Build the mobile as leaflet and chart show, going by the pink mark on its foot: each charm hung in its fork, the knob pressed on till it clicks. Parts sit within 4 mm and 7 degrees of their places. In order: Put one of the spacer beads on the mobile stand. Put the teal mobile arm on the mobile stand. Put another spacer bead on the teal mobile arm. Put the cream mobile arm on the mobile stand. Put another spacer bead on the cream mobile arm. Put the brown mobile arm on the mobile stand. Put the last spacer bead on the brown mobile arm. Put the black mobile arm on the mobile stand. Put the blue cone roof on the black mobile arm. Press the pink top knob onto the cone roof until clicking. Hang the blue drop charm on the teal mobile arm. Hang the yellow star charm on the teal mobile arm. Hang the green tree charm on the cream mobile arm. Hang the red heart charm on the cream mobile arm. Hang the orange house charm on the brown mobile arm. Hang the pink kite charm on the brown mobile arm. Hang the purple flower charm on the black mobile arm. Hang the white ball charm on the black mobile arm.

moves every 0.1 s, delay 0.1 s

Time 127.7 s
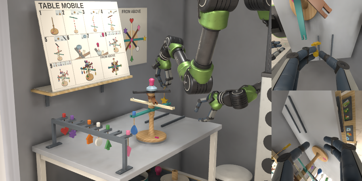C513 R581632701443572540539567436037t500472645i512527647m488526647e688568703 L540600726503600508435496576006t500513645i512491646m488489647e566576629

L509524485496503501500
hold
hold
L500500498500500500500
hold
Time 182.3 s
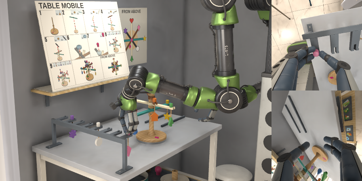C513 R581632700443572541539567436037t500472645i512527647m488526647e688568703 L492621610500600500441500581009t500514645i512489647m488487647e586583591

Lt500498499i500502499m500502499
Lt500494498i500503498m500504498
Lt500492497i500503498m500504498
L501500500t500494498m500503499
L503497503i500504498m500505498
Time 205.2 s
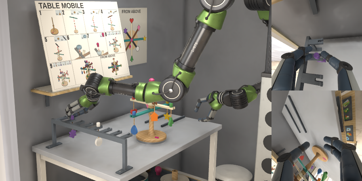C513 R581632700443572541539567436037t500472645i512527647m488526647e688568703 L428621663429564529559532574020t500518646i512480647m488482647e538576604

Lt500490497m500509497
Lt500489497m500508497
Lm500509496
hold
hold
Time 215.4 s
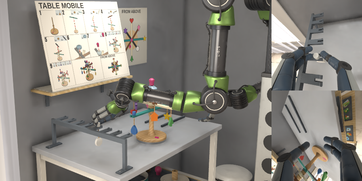C513 R581632700443572541539567436037t500472645i512527647m488526647e688568703 L461620637429564529558532575018t500517646i512481647m488484647e575584591

Lt500490497m500509496
Lt500490497
Lt500492497m500510496
hold
hold
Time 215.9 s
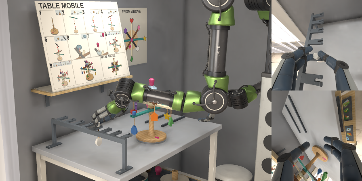C513 R581632700443572541539567436037t500472645i512527647m488526647e688568703 L461620637429564529558532575011t500511645i512481647m488486645e575584591

L503497503
L507495507
L511494513
L515494517
L519485521500497501500
L523472524500494502500
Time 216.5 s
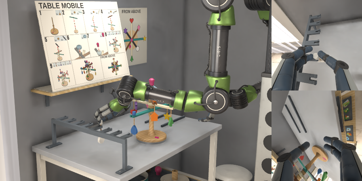C513 R581632700443572541539567436037t500472645i512527647m488526647e688568703 L464619641429564529558532575011t500511645i512481647m488486645e577584591

L529457526500490503500
L534447527500487503500
L539441525499485504500
L542440523499484504500
L547443519498484503500
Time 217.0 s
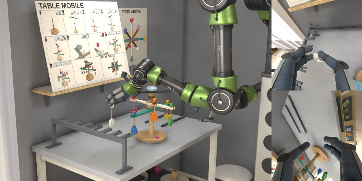C513 R581632700443572541539567436037t500472645i512527647m488526647e688568703 L476601652423561516545535582011t500511645i512481647m488486645e583583586

L550446518498484502500
L555450516498485502500
L559456516497485501500
L563463516497486500500
L566470517497486499500
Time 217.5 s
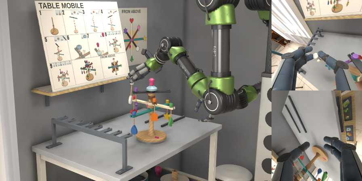C513 R581632700443572541539567436037t500472645i512527647m488526647e688568703 L500577660419558495523539589011t500511645i512481647m488486645e578583584

L569480519498487498500
L571489521499488498500
L570499526500490497500
L567508531501491497500
L561519537503492497500
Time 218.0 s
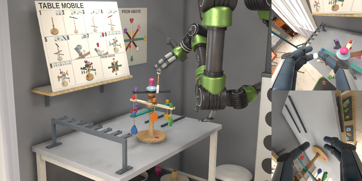C513 R581632700443572541539567436037t500472645i512527647m488526647e688568703 L530568668422559479506541591011t500511645i512481647m488486645e573584598

L552528542504493498500
L538537545506495498500
L523542544506496499500
L505541531505498499500
L492534516
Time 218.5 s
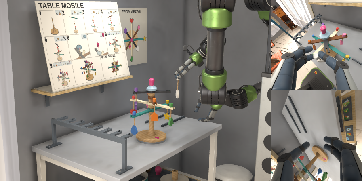C513 R581632701443572541539567436037t500472645i512527647m488526647e688568703 L552583689426563475497534594011t500511645i512481647m488486645e578582611

L489522504502500499500
hold
L498503499
hold
hold
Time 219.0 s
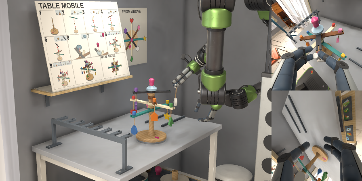C513 R581632700443572540539567436037t500472645i512527647m488526647e688568703 L549590691427564476497532595011t500511645i512481647m488486645e577582609

hold
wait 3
L499499498
hold
hold
hold
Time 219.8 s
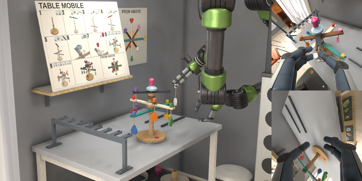C513 R581632701443572540539567436037t500472645i512527647m488526647e688568703 L549590691427564476497532595011t500511645i512481647m488486645e577582609

L492502498498497499500
L484504498497495498500
L478505498497494498500
L479504498498496499500
L482502498499498499500
L485501497
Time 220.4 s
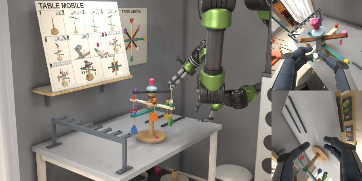C513 R581632701443572540539567436037t500472645i512527647m488526647e688568703 L543592691430564470492535593011t500511645i512481647m488486645e575582611

L489502497500500500500
L492504497
hold
hold
hold
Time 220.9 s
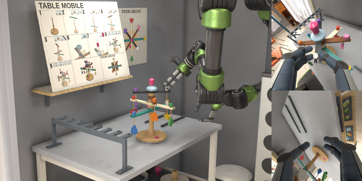C513 R581632701443572540539567436037t500472645i512527647m488526647e688568703 L538593690430564469492536593011t500511645i512481647m488486645e574582611

hold
Lt500496499m500505498
Lt500499500m500501500
Lt500502500i500498500m500499500
Lt500503500i500497500m500497500
Lt500504500i500495500m500497500
